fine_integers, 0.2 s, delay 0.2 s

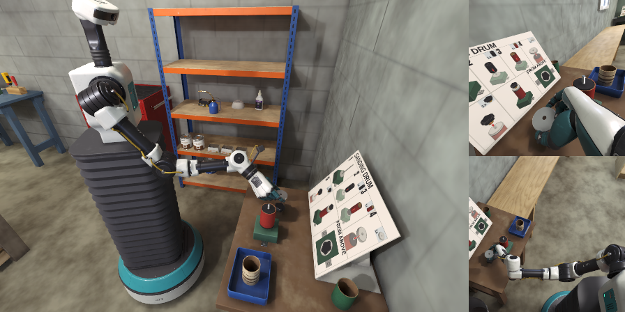R 643 -356 105, 75 0 -66, 0 -100 0, 31, tips 15 15 125, 15 79 125, 6 43 66, -9 40 58, -21 40 53. Base. Camera 355 -982 717, 13 83 -54, 99 -16 -1
64320,-35633,10478,-28631,-6,-12896,3104,1478,1513,12457,1452,7890,12533,635,4345,6571,-940,4000,5834,-2109,3986,5313,0,0,0

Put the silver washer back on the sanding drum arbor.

60228,-40380,17232,-27993,-2054,-12614,1682,1649,3020,12213,1662,6461,12289,636,4445,6326,-1038,4142,5686,-2100,4069,5179,-4,-2,2
